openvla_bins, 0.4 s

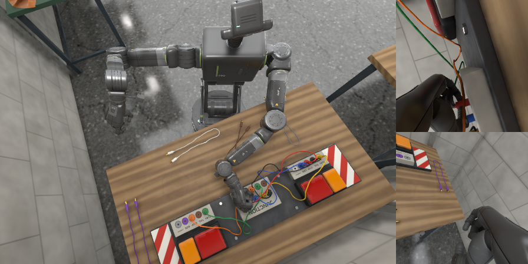R -315 -29 801, 4 31 95, -42 87 -26, 15, tips 17 26 107, 17 68 108, 6 43 74, -10 40 66, -22 39 59. L 254 327 826, 90 36 26, 27 -90 34, 1, tips 15 -35 105, 18 -58 107, 6 -43 67, -10 -41 58, -22 -41 52. Base. Camera 1781, -4 -31 -95

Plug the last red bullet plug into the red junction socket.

128 128 128 128 128 128 39 128 128 128 128 128 128 128 128 128 128 128 128 128 128 128 128 129 128 128 128 128 52 129 137 129 128 123 129 128 127 131 128 128 132 128 129 131 128 128 128
